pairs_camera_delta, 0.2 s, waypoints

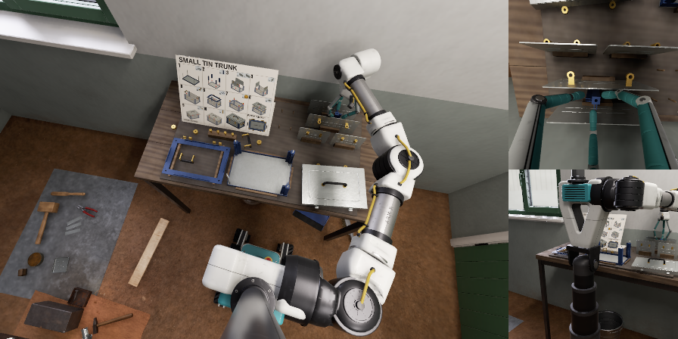R 367 -247 1097, 1 36 93, -77 -59 23, 39, tips 0 -26 199, 22 13 200, -22 13 200. Base. Camera 1048, 0 -36 -93

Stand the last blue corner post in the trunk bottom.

position x=+0 y=+0 z=+0 rotation rx=-0.4 ry=-0.4 rz=-0.1 grip=-14 thumb thumb_x=+0 thumb_y=+6 thumb_z=+0 index index_x=-8 index_y=-5 index_z=+0 middle middle_x=+8 middle_y=-5 middle_z=+0
